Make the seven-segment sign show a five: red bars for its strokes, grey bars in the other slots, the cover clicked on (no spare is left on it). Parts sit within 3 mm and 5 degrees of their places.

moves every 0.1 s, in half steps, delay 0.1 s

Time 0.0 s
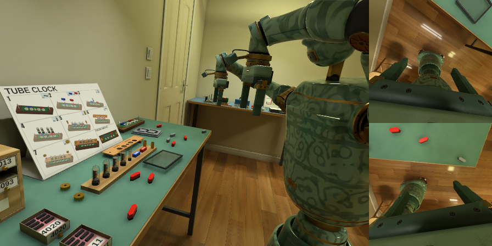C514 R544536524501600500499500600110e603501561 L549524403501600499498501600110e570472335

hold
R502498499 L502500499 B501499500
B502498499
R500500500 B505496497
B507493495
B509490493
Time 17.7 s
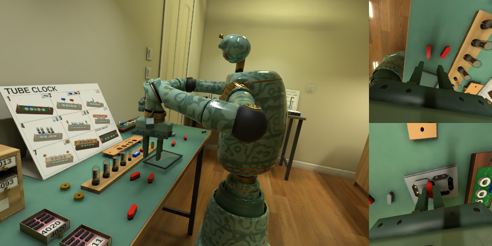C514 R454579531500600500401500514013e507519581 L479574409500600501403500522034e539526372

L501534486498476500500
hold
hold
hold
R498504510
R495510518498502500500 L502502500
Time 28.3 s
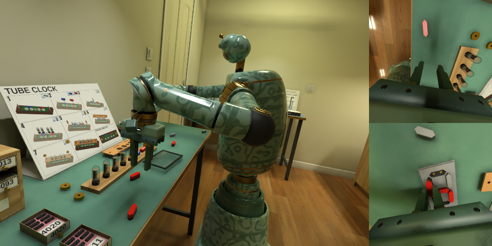C514 R461580540501600500485500401013e511531591 L474569379500600501405500532034e545528372

L498542412498470500500
L500552448498470500500
L501542476498478500500
L504520490
L502504496
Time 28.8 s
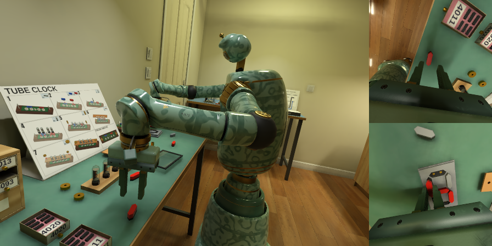C514 R461580540501600500484500401013e511531591 L474579363501600500400501509034e546529372

hold
hold
R502508500500498490500 L504522500e504514502
R502516500497498482500 L508544500e506518502
R502518498497498486500 L504542498e506512502
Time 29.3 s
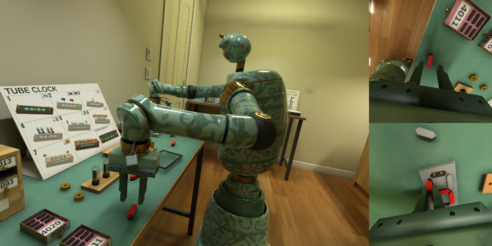C514 R461581540507600499485500401013e510532589 L475584363501600500400501509034e546531372

R500516500 L502524498e504508502
R500510502500500500500 L502512500
R498508500500502502500 L502510500500500500475
R498508500502500510500
R502512500503500518500
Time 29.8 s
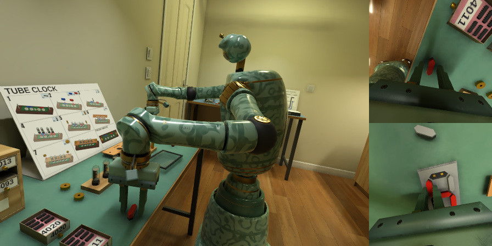C514 R460585540507600499486500401013e511534588 L475589363501600500400501509034e546532372

R504508500501500514500
R502502500
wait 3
L500500500500500500495
L500500500500500500504
hold
hold
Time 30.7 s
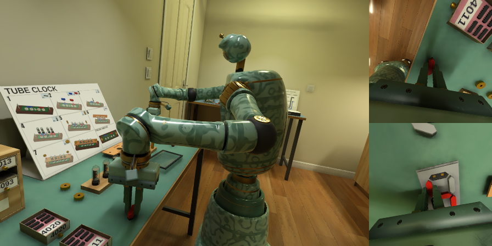C514 R461586540501600500486500401013e512535590 L475588363501600500400501509013e546532372

R500498500
R500498500500500500511
hold
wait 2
R500494502 L500496500
R500474502 L500472500
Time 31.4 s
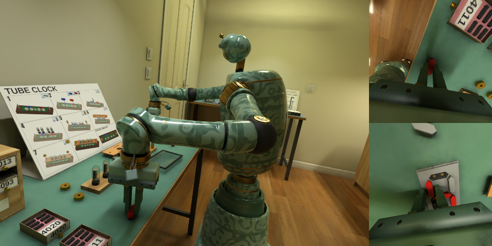C514 R461585540501600500486500401024e512535590 L475588363501600500400501509013e546532372

R502452500 L502442502
R502432500 L504420502
R502424500502500500510 L502414500e496484498
R502436500 L500428500
R502454500500500500500 L500448500500500500500
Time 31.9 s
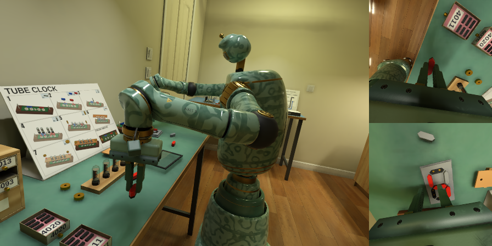C514 R461569540500600500485500401034e510524591 L475570363500600500400500509013e545528372

R500476500 L502472500
hold
hold
hold
B500500501
B500500511
